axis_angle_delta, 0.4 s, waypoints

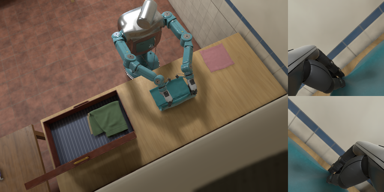R 823 -102 185, 36 0 -93, 93 0 36, 0, tips 15 35 125, 21 50 126, 3 49 126. L 824 102 184, 36 0 -93, -93 0 -36, 0, tips 14 -35 125, 22 -50 126, 4 -48 126. Base. Camera 1153 -423 1602, -32 11 -94, 43 90 -4

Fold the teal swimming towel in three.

right position: 2.4 0.0 -1.9; rotation: 0.00 -1.00 -0.01 2.1; thumb: 0.5 3.7 -1.8; index: -0.3 -2.4 -1.3; middle: 0.2 -1.4 -0.8
left position: 2.4 0.0 -1.9; rotation: -0.04 -1.00 -0.03 2.2; thumb: 0.5 -3.6 -1.7; index: -0.4 2.5 -1.3; middle: 0.1 1.2 -0.7
